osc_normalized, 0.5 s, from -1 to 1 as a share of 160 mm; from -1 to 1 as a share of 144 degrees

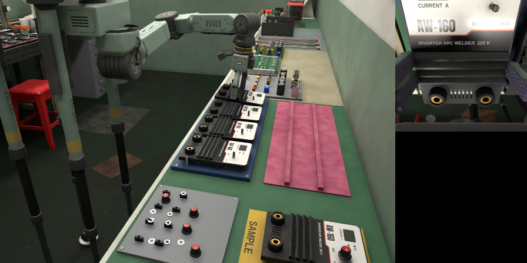R 570 212 850, -10 0 -100, -2 -100 0, 111. Base. Camera 735 -927 1264, -24 86 -45, 96 26 0

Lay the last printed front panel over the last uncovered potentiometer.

[0.009, 0.000, -0.064, 0.000, -0.032, 0.000, -0.67, 0.000, 0.000, 0.000]
